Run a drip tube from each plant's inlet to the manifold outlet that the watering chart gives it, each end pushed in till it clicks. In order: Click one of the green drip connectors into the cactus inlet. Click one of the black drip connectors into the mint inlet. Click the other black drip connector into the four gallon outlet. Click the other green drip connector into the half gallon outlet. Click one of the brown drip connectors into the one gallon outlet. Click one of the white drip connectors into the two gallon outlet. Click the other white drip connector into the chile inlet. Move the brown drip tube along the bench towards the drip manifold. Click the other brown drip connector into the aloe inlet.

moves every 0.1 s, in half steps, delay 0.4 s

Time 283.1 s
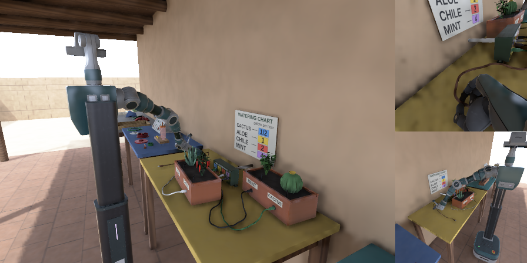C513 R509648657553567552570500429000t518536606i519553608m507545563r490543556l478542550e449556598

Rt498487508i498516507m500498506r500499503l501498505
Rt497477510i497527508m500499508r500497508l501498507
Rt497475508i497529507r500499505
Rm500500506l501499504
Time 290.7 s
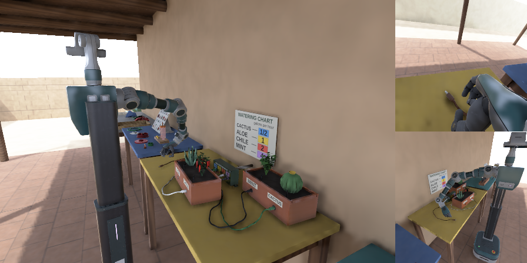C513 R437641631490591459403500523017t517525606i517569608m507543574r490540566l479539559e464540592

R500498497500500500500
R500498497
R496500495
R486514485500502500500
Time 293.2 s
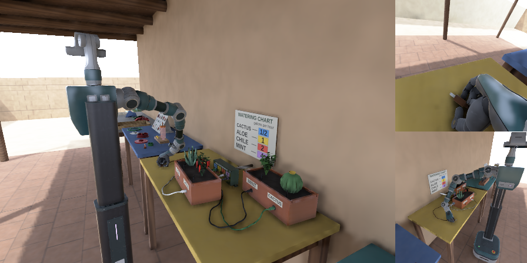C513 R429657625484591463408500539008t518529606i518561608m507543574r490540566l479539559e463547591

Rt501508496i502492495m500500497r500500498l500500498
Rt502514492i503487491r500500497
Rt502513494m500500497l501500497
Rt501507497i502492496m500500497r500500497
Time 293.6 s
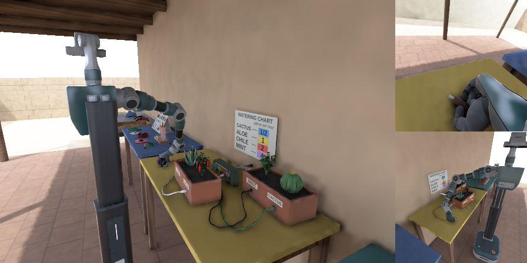C513 R428657625484591463408500539004t517531606i518557608m507543574r490540566l479539559e463547591

Rt500503499i501494497m500500497r500500497l501501497
Rm500500497r500500497
Rm500500497r500500497l500500498
Rm500500497r500500497l500500498
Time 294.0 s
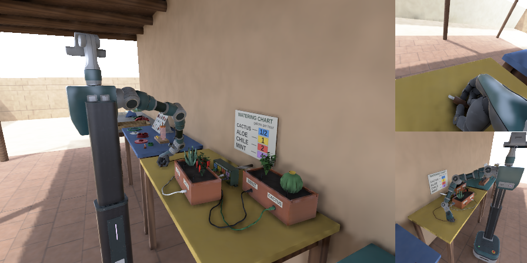C513 R428658625484591463408500539001t518534605i519557607m507544571r490540563l479539557e463547591

hold
Rm500500497r499501498l500501498
hold
hold
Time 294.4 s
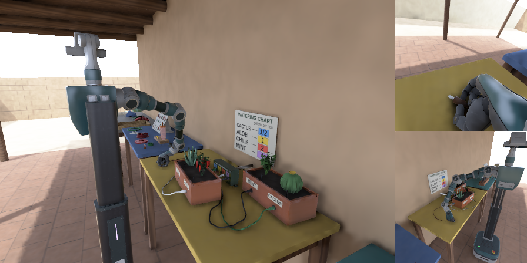C513 R428657625484591463408500539002t518534606i518558607m507544567r491540560l479540554e463547591

R499496498m500501499r500501499l500501499
R498476497
R499456496500498500500
R500446487500488500500r500502499
R499452478500478500500
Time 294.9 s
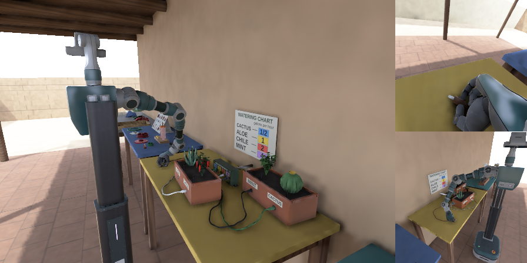C513 R428657625484591463408500539002t518534606i518558607m507544564r490540557l479541552e463547591

R498462471500470500500
R499470468500464500500
R499474466500462500500
R498476467502462499500
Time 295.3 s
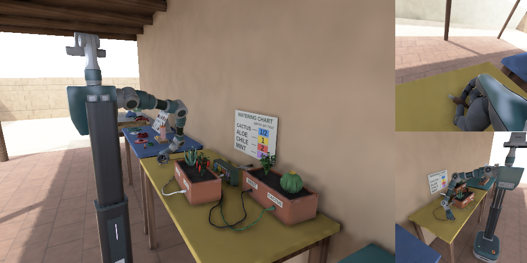C513 R428651624485591462407500536002t518534606i518558607m507545563r490542556l478541551e466541590

R499476466502462499500
R498474467500462500500
R499476466500462500500
R499476466500462500500
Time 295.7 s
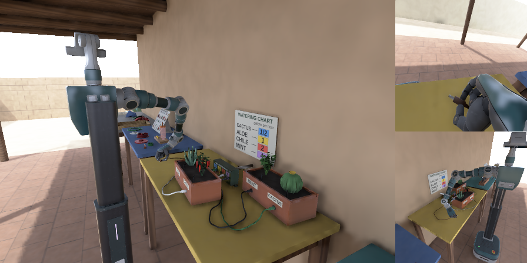C513 R429644619495592460401500513002t518534606i518558607m507545563r490543556l478541551e468536589

R500478463500462500500
R500480460500462500500
R501484454500462500500
R504488452500462500500
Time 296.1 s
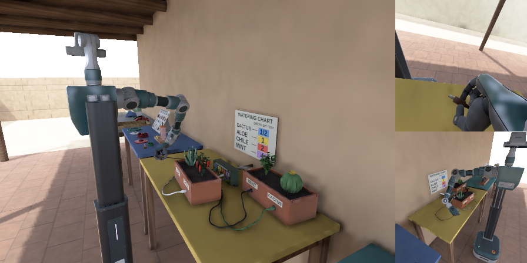C513 R429639612506592461401500486002t518534606i518558607m507545563r490543556l478541551e469533589

R506492448501462502500
R508494447501462502500
R507498442500462500500
R510500440502462499500
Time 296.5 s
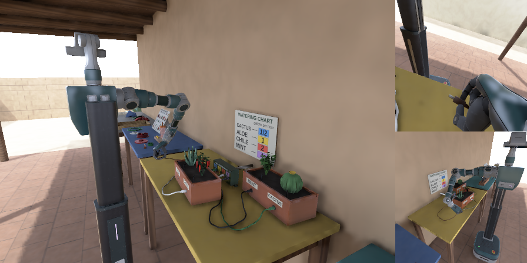C513 R430635604516592464409500459002t518534606i518558607m507545563r490543556l478541551e470531588

R510502437500462500500
R510502437501462502500
R509502438501464502500
R512502439500464500500
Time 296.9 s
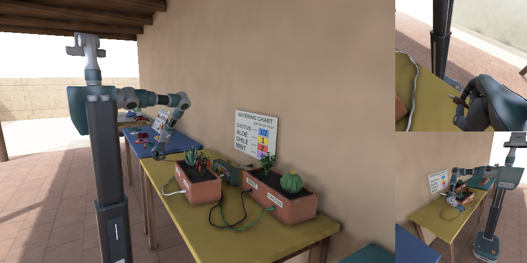C513 R432634594524592471423500436002t518534606i518558607m507545563r490543556l478541551e471529587

R512504439500462500500
R511506442500462500500
R511508444501462502500
R512510446501462502500
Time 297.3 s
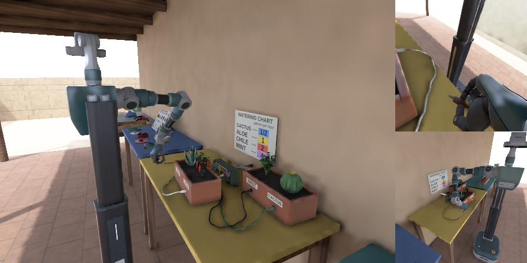C513 R435635582531593479444500417002t518534606i518558607m507545563r490543556l478541551e472528585

R512512446500462500500
R512516449500462500500
R511518454500464500500
R512520456500464500500e488522511
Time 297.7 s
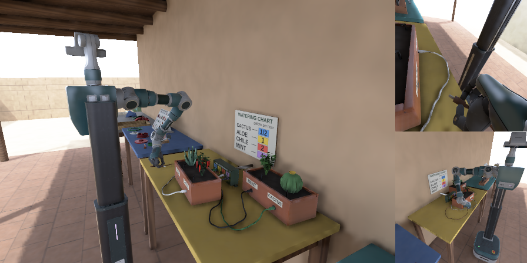C513 R438636571535593488468500405002t518534606i518558607m507545563r490543556l478541551e472529585

R513522458498462501500e485524514
R513522460500462503500
R513522458500464500500t501506496i502492496
R511520462500468500500t500504497i501494497
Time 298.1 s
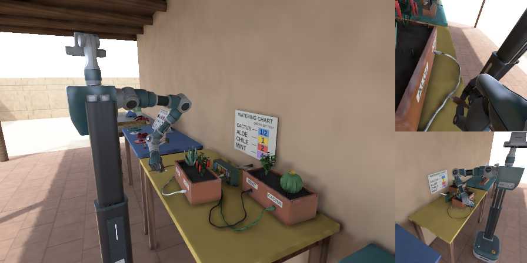C513 R441640561536593498495500400002t518534606i518558607m507545563r490543556l478541551e471533586

R508514471500474500500
R506508481500482500500
R502504489
hold
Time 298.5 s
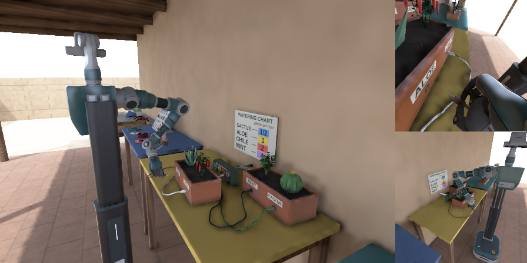C513 R444644554534594507522500402002t518534606i519558607m507545563r490543556l478541551e468539588

hold
R499500498
hold
hold
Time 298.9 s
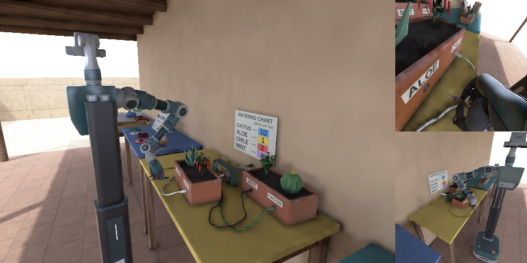C513 R445647550533594512535500406002t518534606i518558607m507545563r490543556l478541551e466543589

R499500498
R500502500
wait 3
R502500499
R512502503499498506500
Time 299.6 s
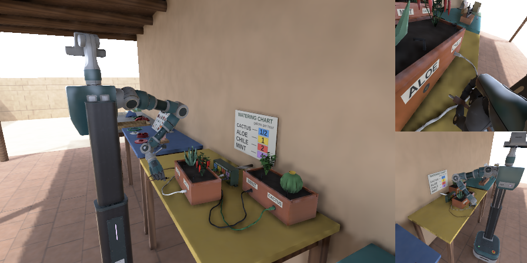C513 R446647550533594512535500406002t518534606i518558607m507545563r490543556l478541551e466543589

R527504510497498510500
R540506513497498512500
R542506513495498514500
R536504511497498512500
R526502508499498508500
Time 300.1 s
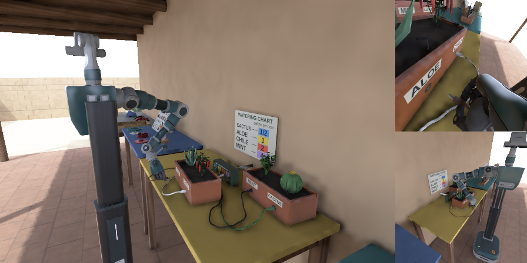C513 R447647551531595512535500406002t518534606i518558607m507545563r490543556l478541551e467542588

R512502503
hold
hold
hold
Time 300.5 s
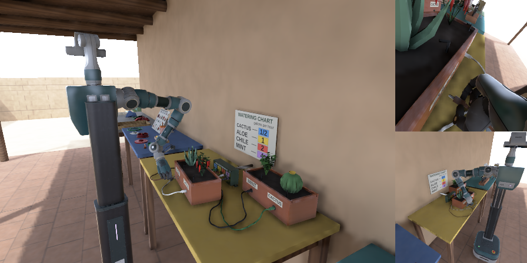C513 R455649553522597509536500407002t518534606i518558607m507545563r490543556l478541551e471535585

hold
R504496502498500501500
R508496504
R511496504
R511500502
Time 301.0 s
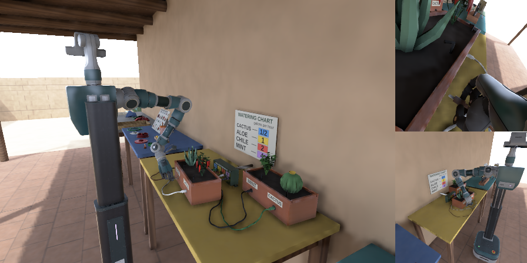C513 R456649554521597509537501407002t518534606i518558607m507545563r490543556l478541551e472533585

R506504498
R503506498
R501502502t501505497i502492496
R500496507t501507496i502490494
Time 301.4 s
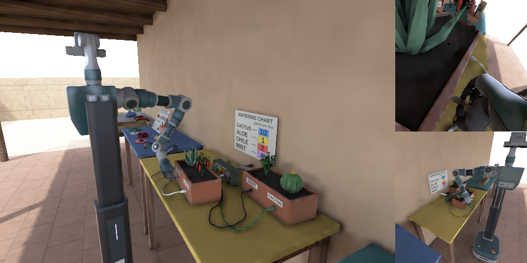C513 R458649555521597508537500407002t518534606i518558607m507545563r490543556l478541551e472532584

R501492504t501509495i502489493
R503490500t501510494i502487492
R504496495t501512494i503486492
R503502490t501512493i503485491
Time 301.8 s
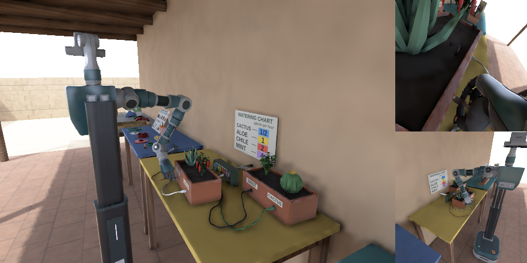C513 R458649555521597508537500407002t518534605i519558607m507545563r490543556l478541551e472532584

R502508496t501512494
R498510501t502510495i503487492
R500504503t502505497i502491495m500501499l500501499
R500496503t501503498i501493496
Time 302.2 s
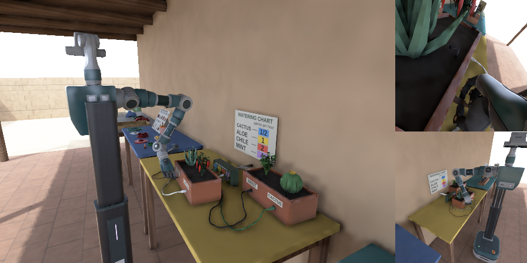C513 R459648554521597508536500407001t518535605i520558608m507545563r490543556l478541551e473531584

R501494502t501505497i502491495
Rt501507496i502490494
Rt501509496i503488493l500500501
Rt501510495i503486492
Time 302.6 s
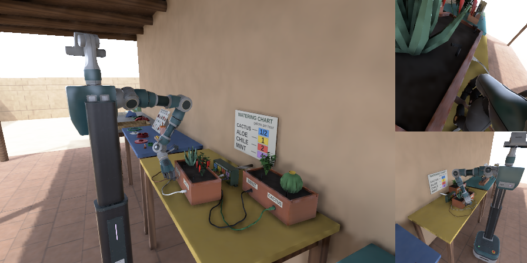C513 R459649555521597508537500407002t518535605i518557607m507545562r490543556l478542551e473532584

Rt501512494i501485490
Ri498484489
R502500503t502515493i502482489
Rt502513494i503484491
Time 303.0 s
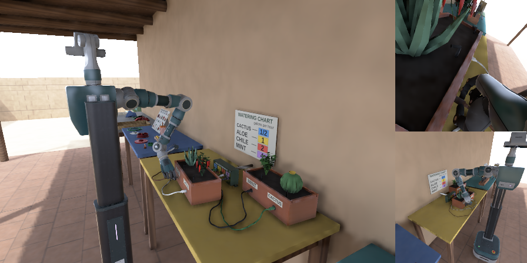C513 R459649554521597508536500407002t519535605i524558608m507546562r490543556l478542551e473531584

Rt503515493i504483490
hold
hold
R503500500t503516492i504483489
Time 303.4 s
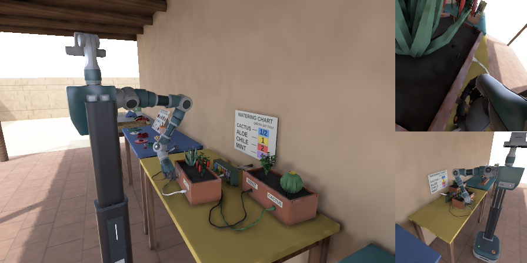C513 R459649555521597508536500407002t518535605i519557608m507546562r490543556l478542551e473531584

R506502498
R507502500
R508502501
R511500502499502498500
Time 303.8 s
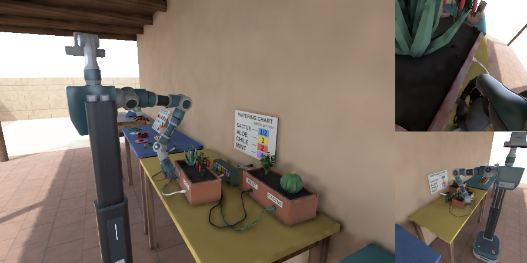C513 R459649555521597508536500407002t518535605i518557608m507546562r490543556l478542551e473531584

R511500502i504482489
R510500503502502499500
hold
hold
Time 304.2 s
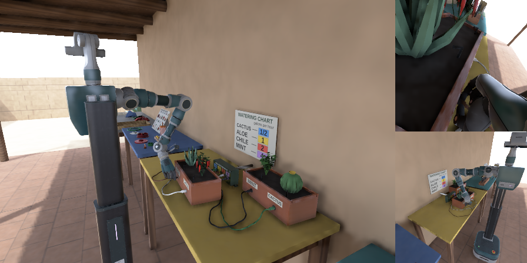C513 R460649555521597508536500407002t518535605i518557608m507546562r490543556l478542551e473531584

R512500503498500507500
R515500504496500511500
R515500504500494503500
R516502501503488490500
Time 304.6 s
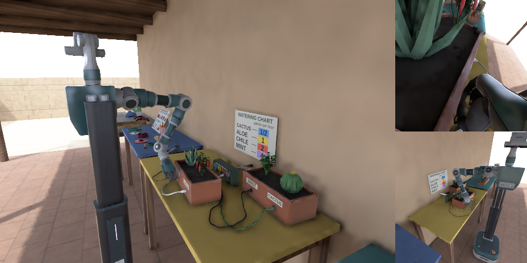C513 R460649555521597508535500406002t517535605i518557608m507546562r490543556l478542551e473531584

R514504502505496484500
R511506504507510482500
R510502507503518490500
R510500507498518504500
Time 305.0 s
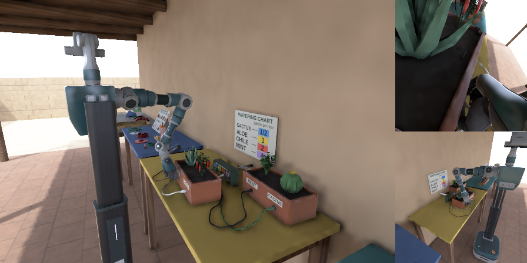C513 R461649555518598508537500407002t516535605i518557608m507546562r490543556l478542551e474529583

R512500506497506512500
R514498505497494512500
R511500504499490506500
R508502504502494499500
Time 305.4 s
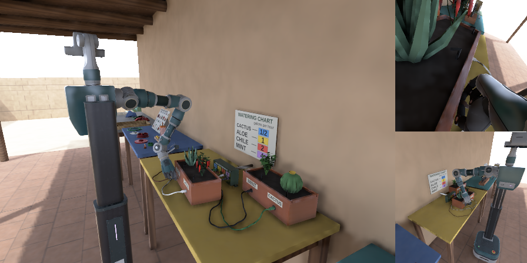C513 R461649555526596508531500405001t516535605i518557608m507546562r490543556l478542551e473532584

hold
R507500502500498497500
hold
hold
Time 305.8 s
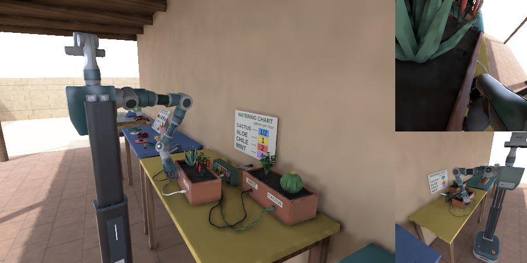C513 R462649555520598507533500406001t516535605i518557608m507546562r490543556l478542551e474529583

R508502504
hold
R504502502501498492500
R500502500505496484500
R497502500507494480500
R494502499508494481500t505515493i504482488
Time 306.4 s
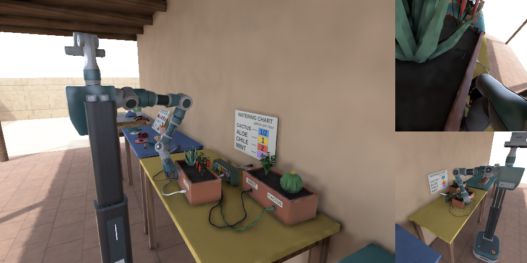C513 R462649555522597508534500406001t516535605i518557608m507546562r490543556l478542551e474530583

R494502499505498486500
hold
R496500501500500500500
hold
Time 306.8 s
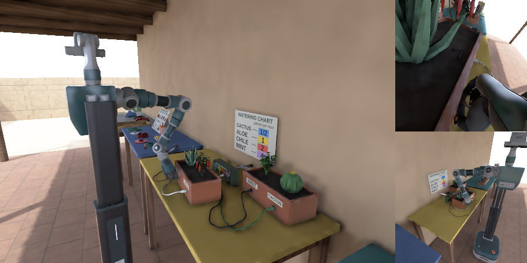C513 R462649555530595511536500407001t517535605i518557608m507546562r490543556l478542551e472534585

R497500500t503512495i503486492
Rt501504498i501495497
Rt500499500i500501500
Rt500499500
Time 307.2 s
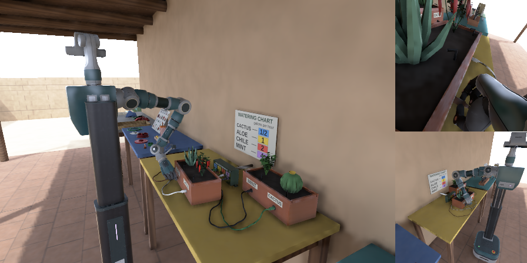C513 R462649555535593514537500407002t518535605i519557608m507546562r490543556l478542551e471536585

Rt500498500i500501499
Rt500497501i500501500
Rt500494501i499506499m500499502r500499501l500499501
Rt499493500i499508499m500498506r500500503l501498504
Rt499497500m500498507r500499504
Ri500502500m500499507r500498507l501498505
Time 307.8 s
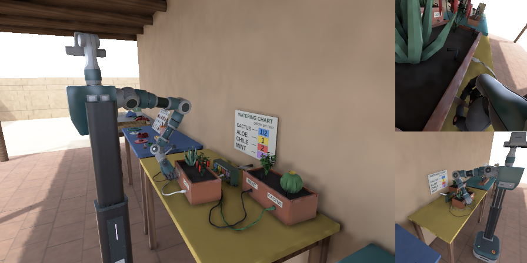C513 R462649556535593514537500407005t518533606i518560608m507546562r490543556l478542551e471536585

Rm500500506l500500503
Rt500501500r500499504l500500503
Rm500500503r500500502l500500502
R497500500r500500502
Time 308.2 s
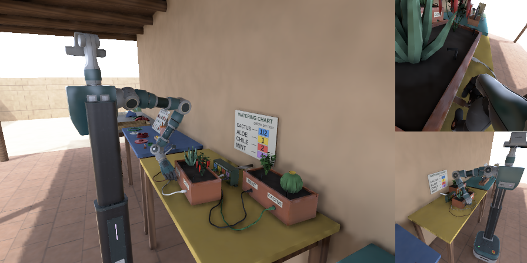C513 R462649556535593514537500407014t517527606i517567607m507543568r490542560l478540555e471536585

R497496500t500497500i499503500
R494480499l501499501
R490460497
R486442495t499493501i499506500
R485432494t498489503i498511503
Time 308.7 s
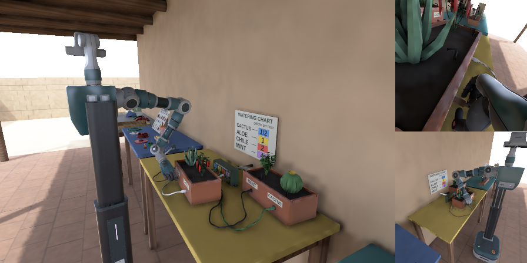C513 R462649556535593514537500407012t517528606i518566608m507543574r490540565l478540559e471536585

R486420495t497485510i498513509
R488410497500498500500i499509509
R496408498i500506506e526426455
R505416496t499498502
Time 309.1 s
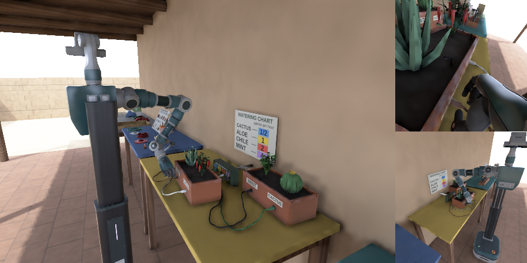C513 R460642556535593514537500407019t517524607i517571608m507543574r490540566l479539559e473531584

R508436497t500499501
R506456498t501500501
R503478500500502497500
Rt501500500
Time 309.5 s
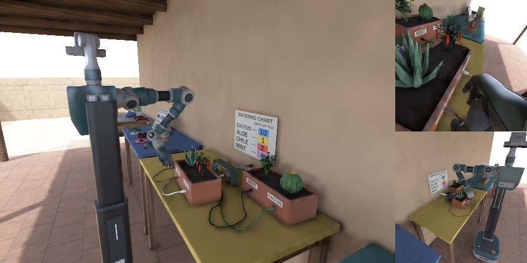C513 R458624555534593514538500407040t514509616i515584617m507543574r490540566l479539559e478517577

hold
hold
hold
hold
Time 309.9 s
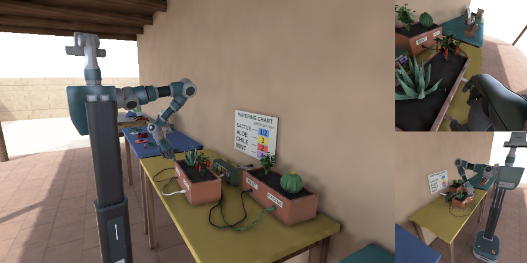C513 R460614555535593514537500407041t515508618i515586618m507543574r490540566l479539559e480508571

hold
hold
hold
hold
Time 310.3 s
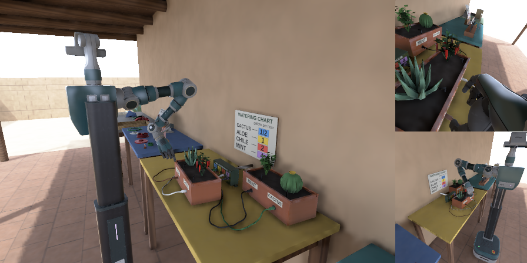C513 R460614555535593514537500407041t515508617i515586618m507543574r490540566l479539559e480508571

hold
hold
hold
hold
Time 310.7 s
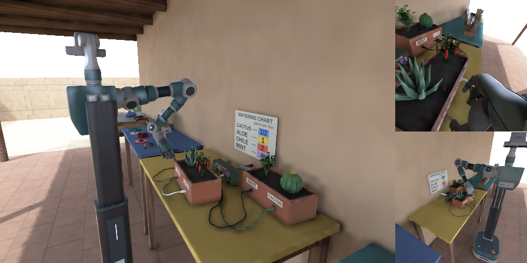C513 R460614555535592514537500407041t515508617i515586618m507543574r490540566l479539559e480508571

hold
hold
hold
hold
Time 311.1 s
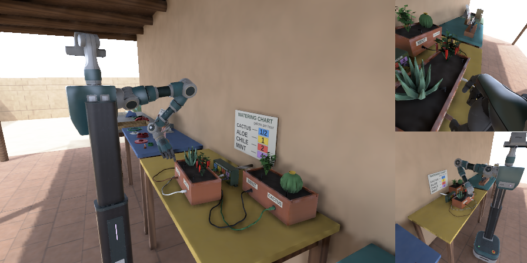C513 R460614555535592514537500407041t515508617i515586618m507543574r490540566l479539559e480508571

done
